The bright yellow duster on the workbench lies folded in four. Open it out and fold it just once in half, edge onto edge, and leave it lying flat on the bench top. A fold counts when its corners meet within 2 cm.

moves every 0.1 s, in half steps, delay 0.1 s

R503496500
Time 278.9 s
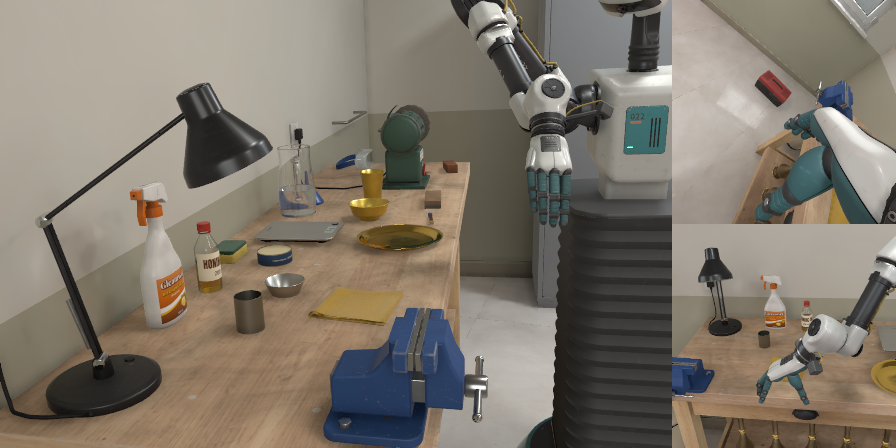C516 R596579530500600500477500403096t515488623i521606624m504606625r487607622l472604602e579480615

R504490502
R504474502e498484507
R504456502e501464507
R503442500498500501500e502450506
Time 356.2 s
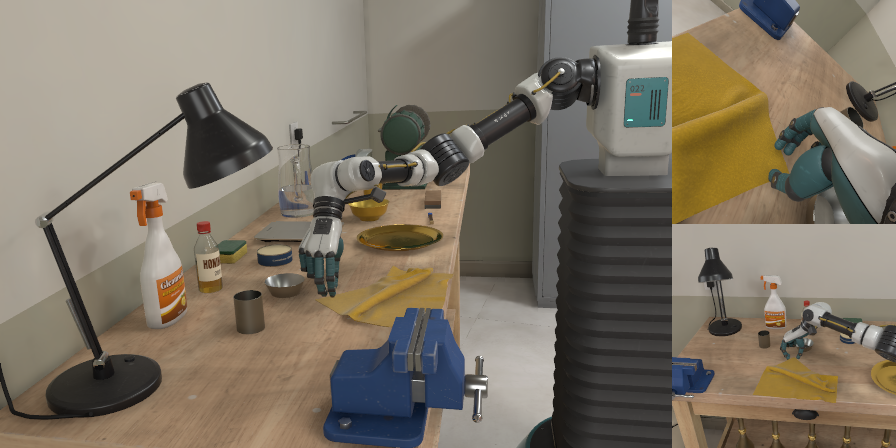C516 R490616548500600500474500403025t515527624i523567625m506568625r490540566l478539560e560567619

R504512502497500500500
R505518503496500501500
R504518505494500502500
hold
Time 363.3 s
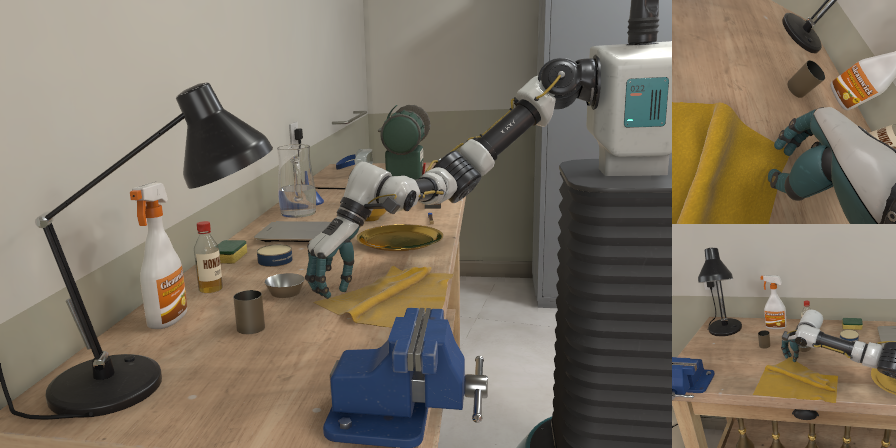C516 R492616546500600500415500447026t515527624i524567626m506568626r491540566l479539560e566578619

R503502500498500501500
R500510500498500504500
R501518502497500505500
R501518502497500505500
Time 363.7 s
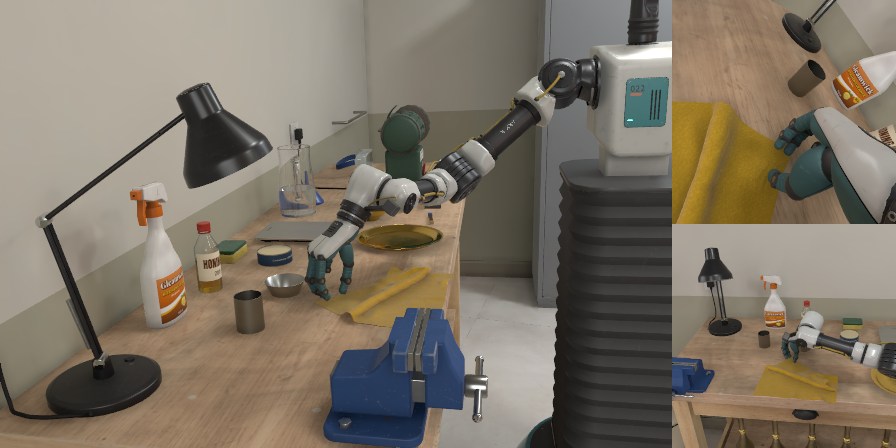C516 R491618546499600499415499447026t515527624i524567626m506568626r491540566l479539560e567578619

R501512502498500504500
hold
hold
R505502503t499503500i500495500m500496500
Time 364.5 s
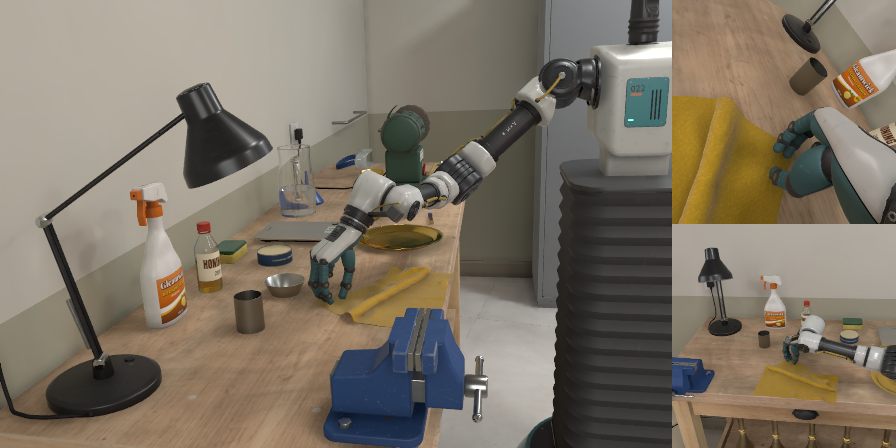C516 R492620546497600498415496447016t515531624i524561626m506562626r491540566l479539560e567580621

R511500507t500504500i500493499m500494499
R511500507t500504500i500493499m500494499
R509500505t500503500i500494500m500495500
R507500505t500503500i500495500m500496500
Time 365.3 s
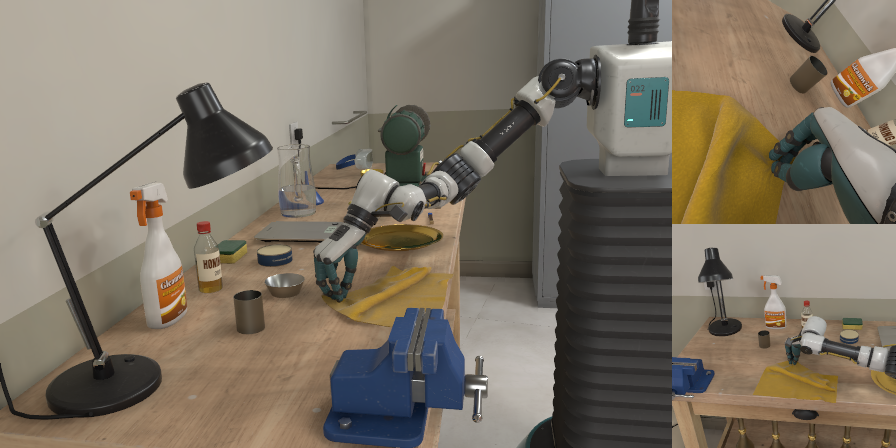C516 R494620547496600498415496447000t515538625i525550626m506551626r491540566l479539560e567580624

Rt500507500
Rt500509497i498495498m500495497l500500499
Rt501517494i497492497m499491495r499500498l500500498
Rt502524490i496490496m498488493r500500497l501500497
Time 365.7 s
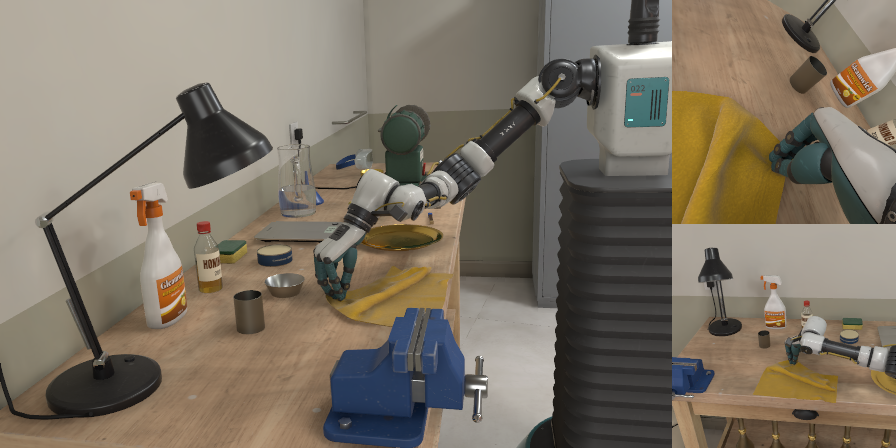C516 R494620547496600498415496447000t515541625i524547624m506548626r491540565l478539559e567580624

hold
Rt502521491m498490494r500500497l501501497
R507486497r500500497
R515464490l500500498
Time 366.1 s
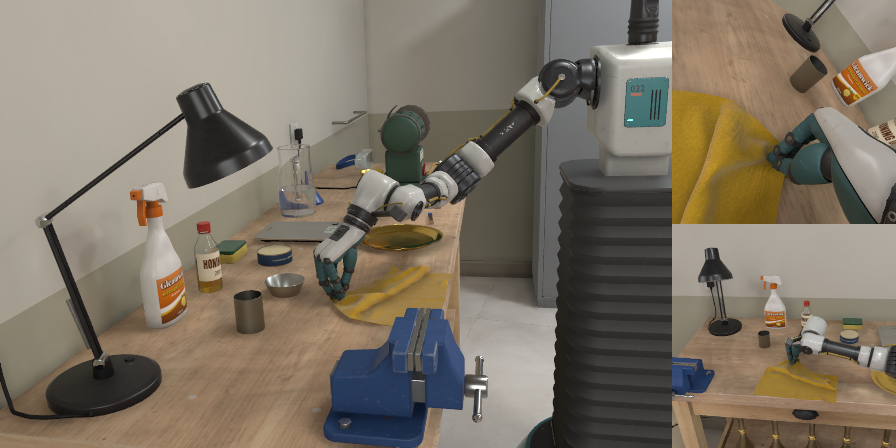C516 R494620547496600498415496447000t516544624i526546624m507547625r490540562l479540556e567580624

R520440486r500500497l500500498
R523432487l500500498
R520444489r500501497l500501498
R511468494l500501498
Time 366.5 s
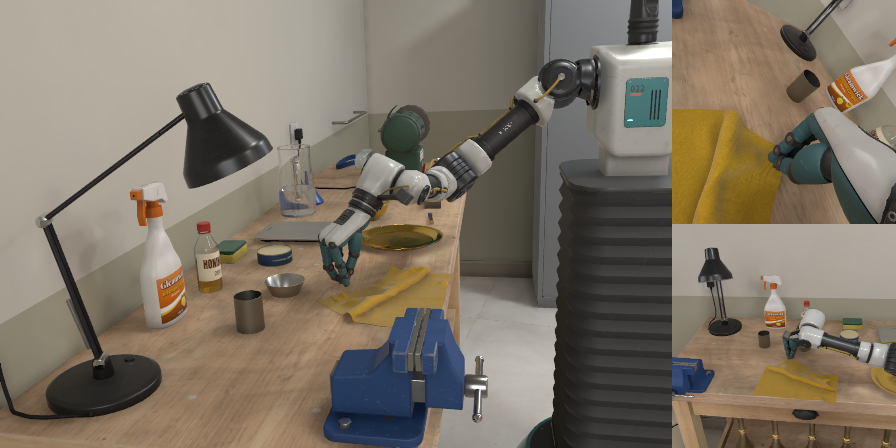C516 R497610545496600498415496447000t516544624i526546624m507546625r490540559l479540553e566578624

Rt499498500i498504501m500504500r499501501l500501501
Rr499500504l500499504
Rr500499506l500499505
Rt500510496i498495498m499496498r500501500l501500500
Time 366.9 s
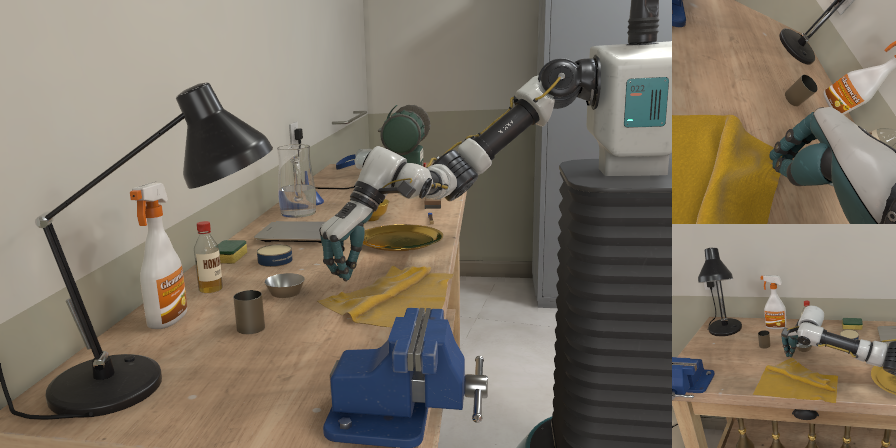C516 R498608544497600498415496447000t516543624i524550626m507549625r490541560l478540555e565578624

Rt500505499i499497499m500498500r500501497
R501504504t500502499i499499499m500501500r500500498
R495518509500500497500t500494500i501506501m500508501r500499501l501500501
R491532515502500496500t500487500i501511501m500514501r500499505l500500502
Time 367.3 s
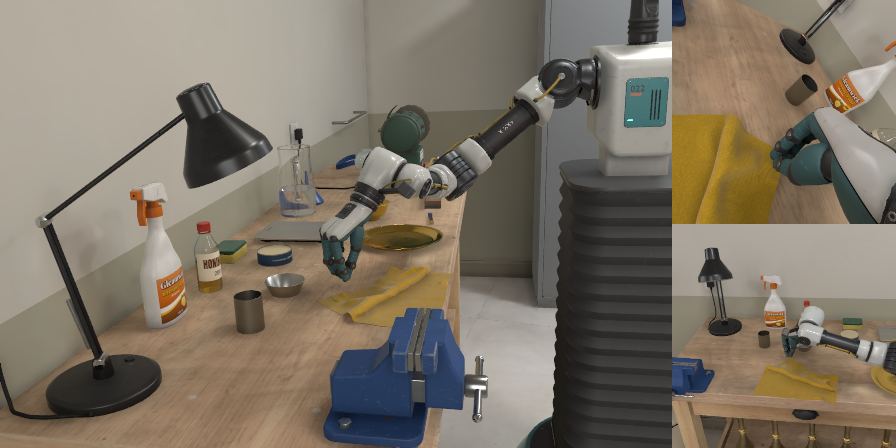C516 R497609545497600498415496447000t516543624i524551626m506550625r490541560l479541554e565578624

R487534516502500496500t500484500i500513500m500515501l501498503
R492528512i499510499l501498503
R498512507502500499500t500495500r500500502l500499503
Rt499499501r500500502
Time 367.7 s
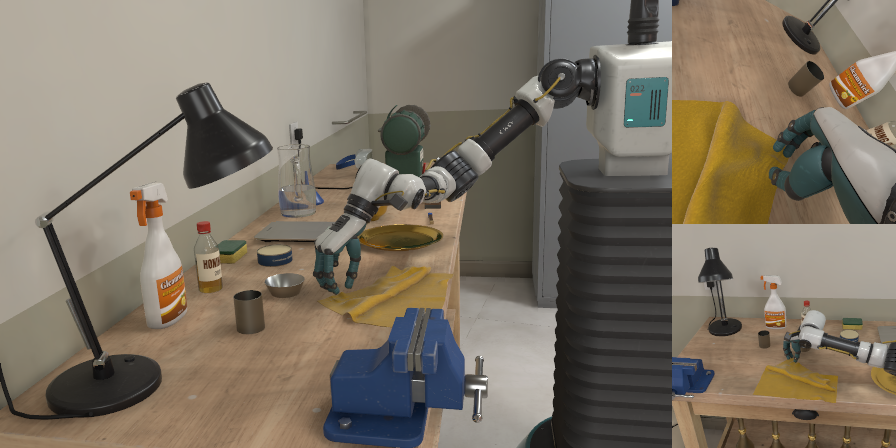C516 R495616547499600499415499447021t516528624i524564625m506565626r490540564l479539558e566578624

hold
Rl500500501
R501496502
hold
Rt500507500i497512500m498511500
hold
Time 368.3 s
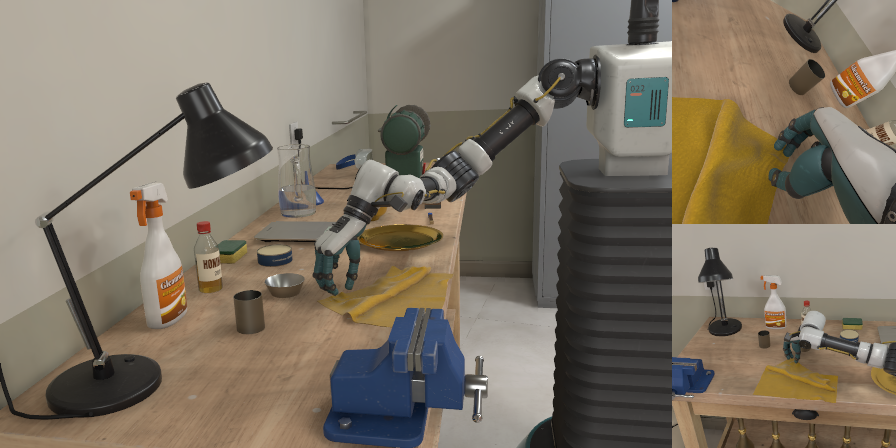C516 R495616547499600500415500447023t515528625i524566625m506566626r490540566l479539560e566578624

Ri498511500m498511500
hold
hold
hold
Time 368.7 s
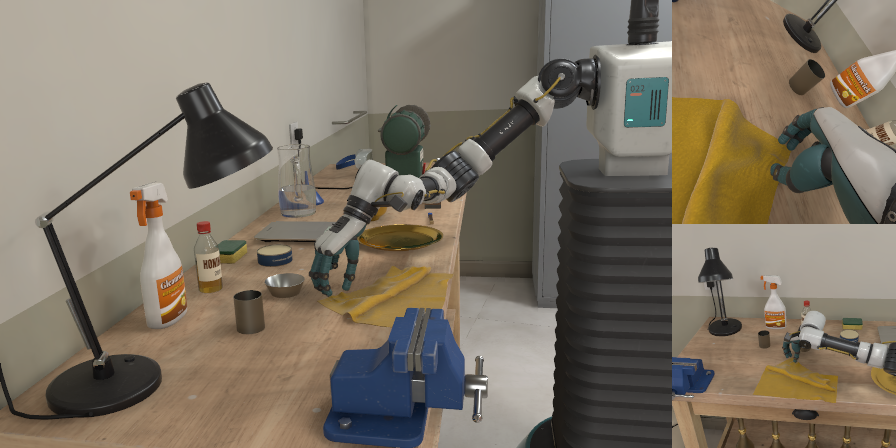C516 R495616547499600500415499447029t515535625i521579625m504578626r490540566l479539560e566578624

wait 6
R503496500
hold
hold
R503504500
R503514500
R503522500
R504522499
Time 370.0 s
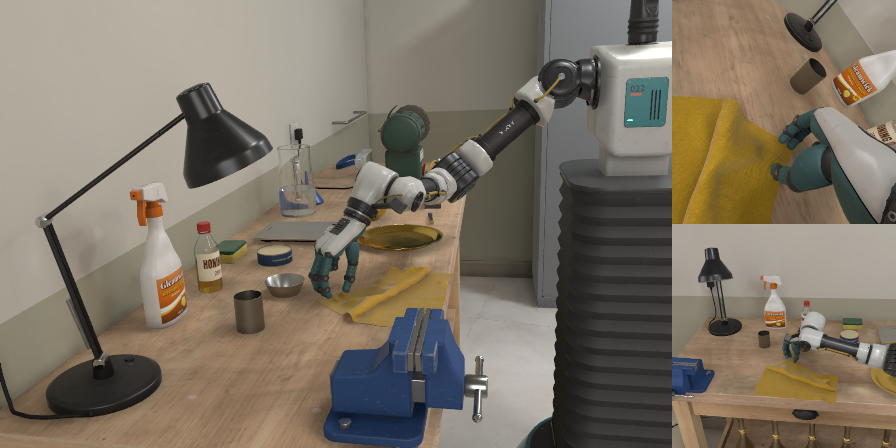C516 R495617547500600500415500447029t515535625i521579625m504579626r490540566l479539560e566579623

hold
R504502502
hold
hold
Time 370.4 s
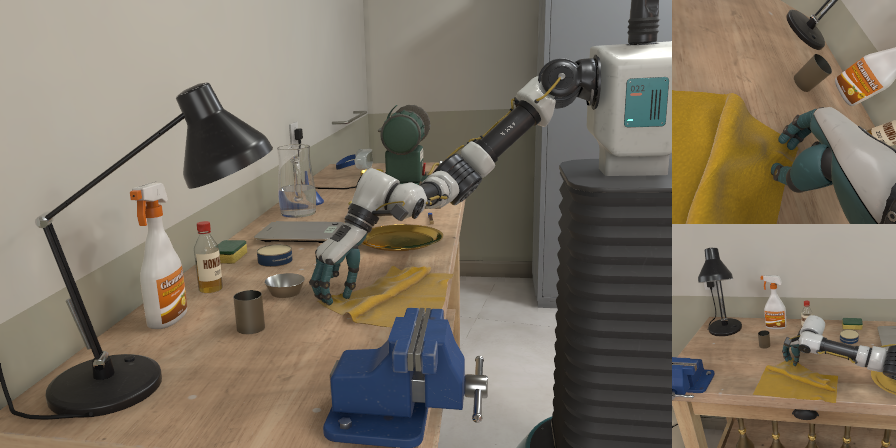C516 R495620547499600500415499447028t515535625i521579625m504579626r490540566l479539560e567580623

hold
Ri500490501m500489501
hold
Ri500489500m500488500
R503502500i500491499m500492499
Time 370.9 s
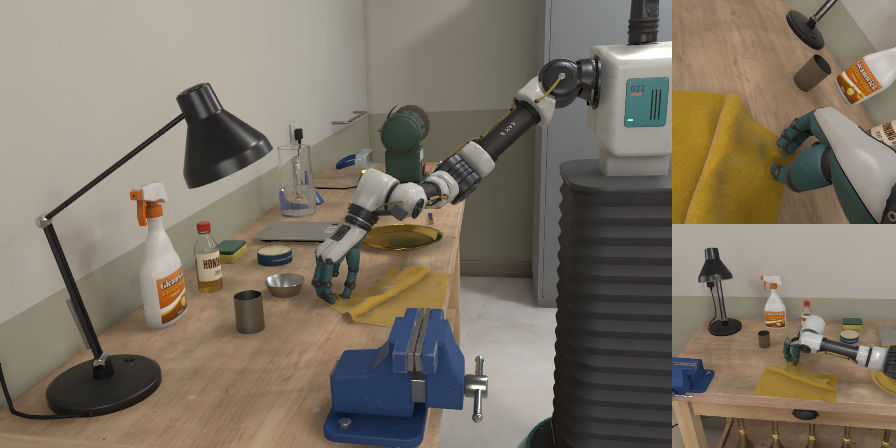C516 R495620547499600500415499447020t515535625i521571626m504570626r490540566l479539560e567580623

hold
hold
hold
hold
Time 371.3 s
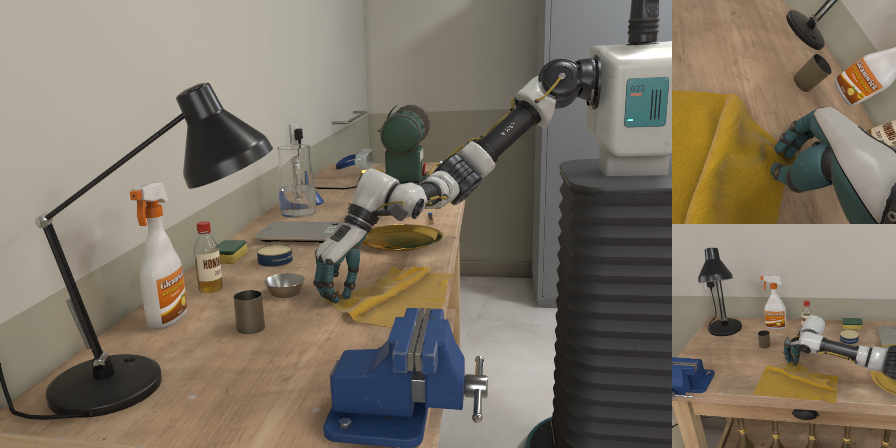C516 R495620547499600500415499447013t515535625i521564625m504564625r490540566l479539560e567580623

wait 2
R504500502498500501500t500505500i502496500m502495500
R504500502497500503500
Rt500505500i502495500m502495500
R501498502500500503500t500506500i501495500m501495500
Rt500506500i500495500m500495500
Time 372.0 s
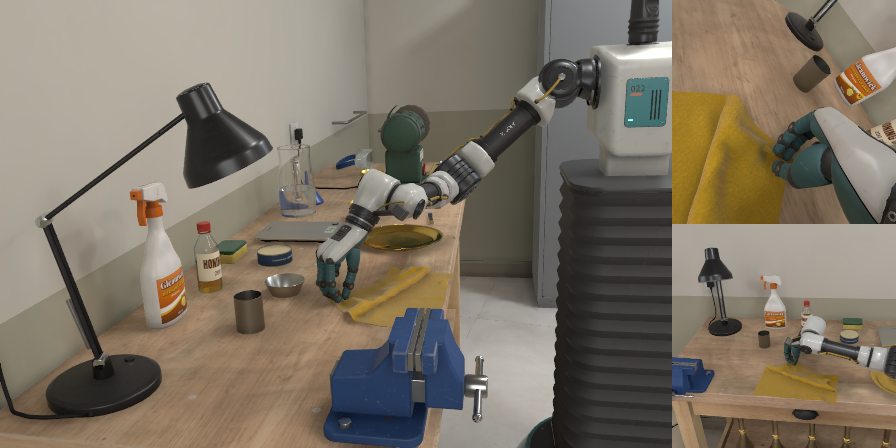C516 R495620547498600498415498447005t514539625i523560626m506559626r490540566l479539560e567580624

R503498500t500506500i500494500m500494500
Rt500504499i500493499m500493499
Rt500502499i500492499m500492499
Rt500503498i499491498m500496498
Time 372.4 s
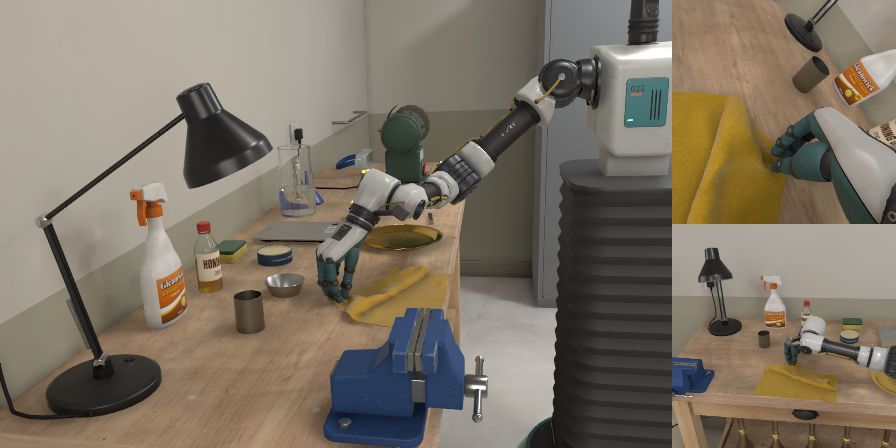C516 R495620547497600499415497447001t515540626i525556627m507555627r490540566l479539560e567580624

Ri499492498
Rt501516496i498496498m499495497r500500499l500500499
Rt502525492i497494496m499491495r500500497l501500497
Rt503531489i496491495m498488493
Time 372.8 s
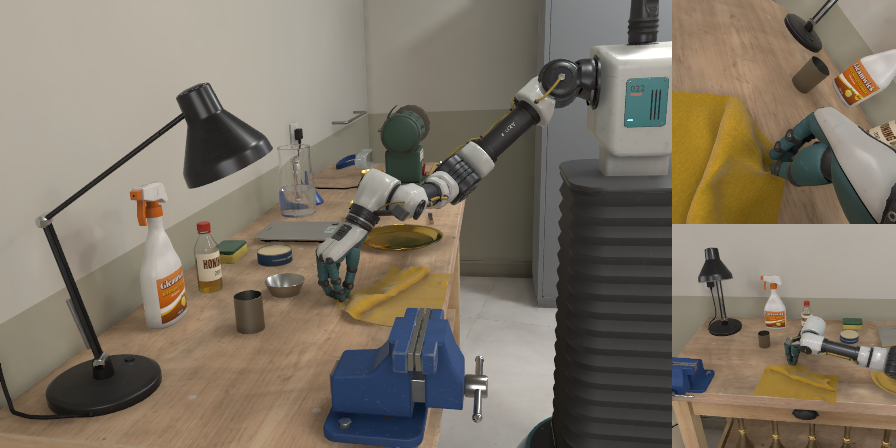C516 R495620547497600499415497447000t515537626i525552626m507554626r490540566l479539559e567580624

Rr500500497l501501497
Rr500500497l501500497
Rt504528489i497487495r500500497l500500498
Rm501486493r500500497l500500498
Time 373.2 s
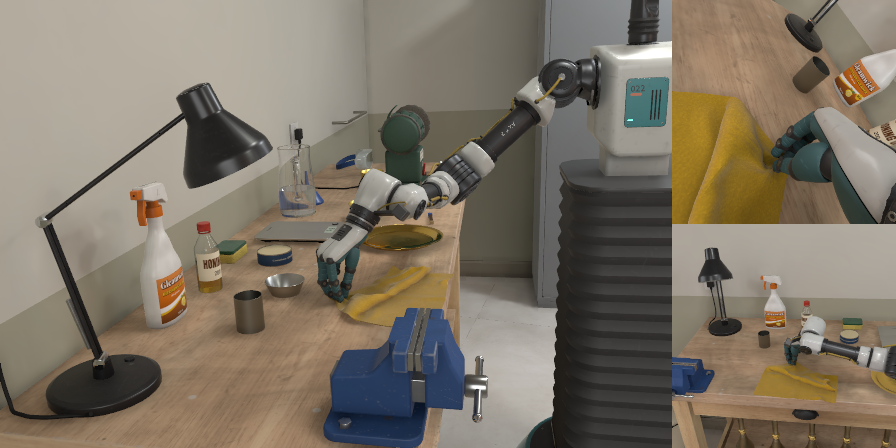C516 R495620547497600499415497447000t514541626i524555626m504555627r490540562l479539556e567580624

R506488501r500500497l500500498
R513466494l500501498
R518442488r500501498l500501498
R523430484
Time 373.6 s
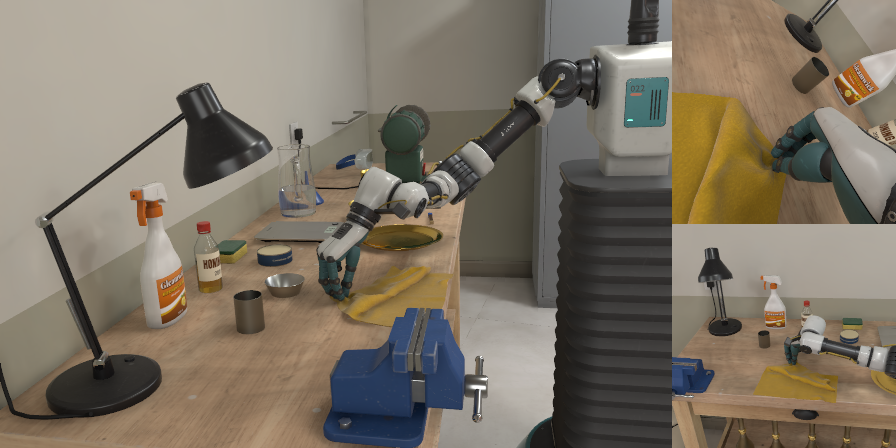C516 R496618546498600499415497447000t514541626i524555626m506555627r491540559l479539553e567580624

R520440486r499501499l500501499
R512466493r499501499l500501499
hold
Rr500501499l500501499
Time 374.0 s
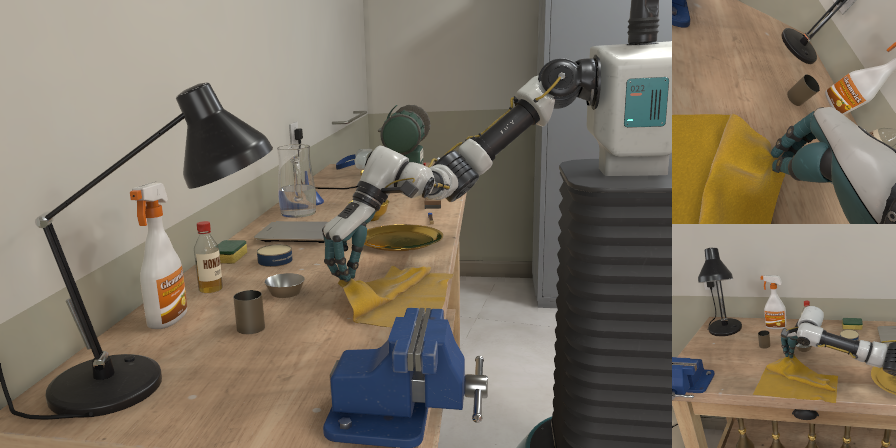C516 R499608544497600499415497447000t514541626i524554626m506555627r490541557l478541551e566578623

Rr500501499
Rr500502499
R506494501
R523480484502490499500
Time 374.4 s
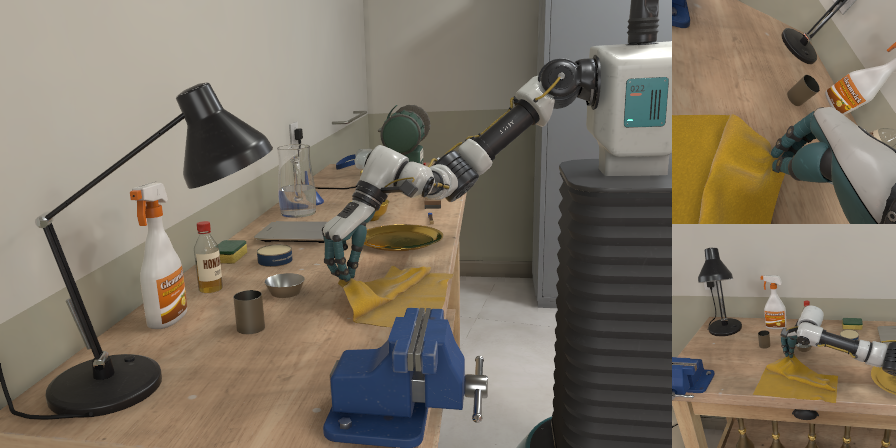C516 R499608544498600499415497447000t514541626i524554626m506555627r490543556l478542551e566578623

R542464463502478496500
R557462449502468496500
R563472444502464499500
R564490446502462499500
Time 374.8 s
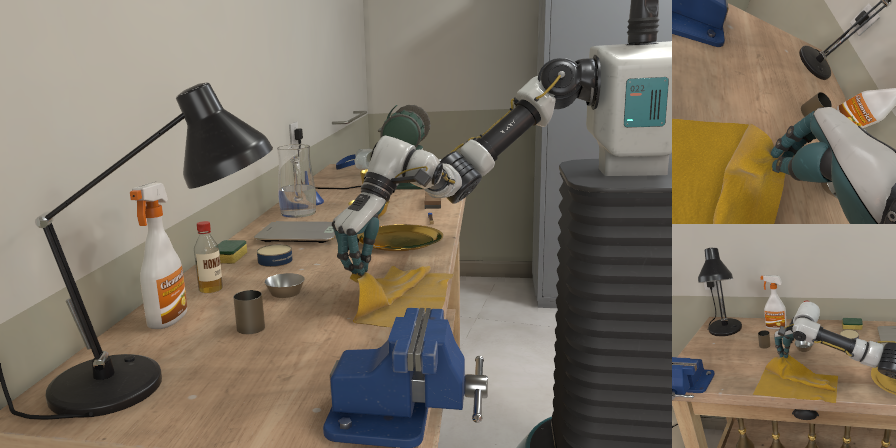C516 R507603537500600500424500435000t514541626i524555626m506555627r490543556l478542550e567578619

R563502447500462500500
R562520450500464500500
R559532452500466500500
R551538459499470498500
